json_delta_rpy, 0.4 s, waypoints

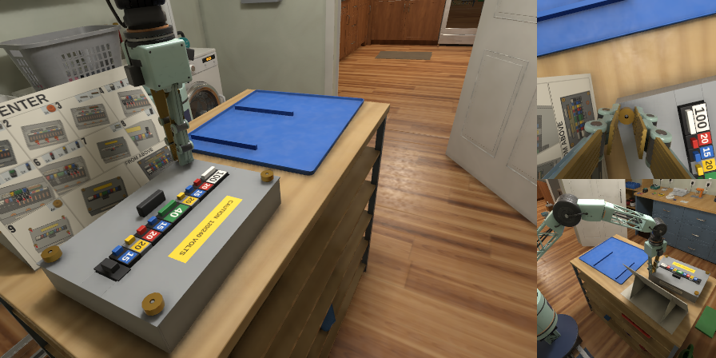R 779 -597 981, 0 0 -100, 95 -31 0, 24. Base. Camera 1304 -1033 1312, -46 70 -55, 86 50 -9

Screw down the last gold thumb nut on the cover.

{"arm": {"position": {"x": 0.3, "y": 0.7, "z": 0.0}, "rotation": {"roll": 0.0, "pitch": 0.0, "yaw": -38.4}, "grip": 0.00}, "base": {"forward": 0.0, "left": 0.1, "turn_left": 0.0}}
